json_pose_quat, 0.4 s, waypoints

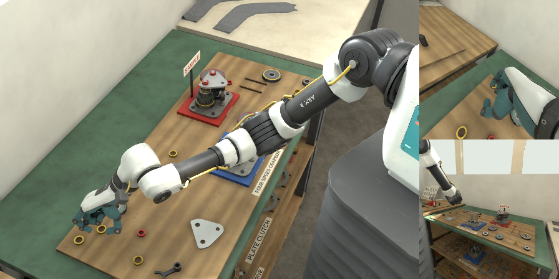R 519 -466 86, 21 23 -95, 71 -70 -1, 19, tips 16 23 107, 17 71 107, 6 43 74, -10 41 66, -21 39 59. Camera 740 222 1074, -45 -55 -70, -78 63 1
{"arm": {"position": [0.519, -0.466, 0.086], "rotation": [0.066, -0.911, -0.381, -0.142], "gripper": 0.019, "thumb": [0.016, 0.023, 0.107], "index": [0.017, 0.071, 0.107], "middle": [0.006, 0.043, 0.074], "ring": [-0.010, 0.041, 0.066], "little": [-0.021, 0.039, 0.059]}}

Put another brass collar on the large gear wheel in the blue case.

{"arm": {"position": [0.556, -0.531, 0.042], "rotation": [0.047, -0.941, -0.300, -0.151], "gripper": 0.020}}
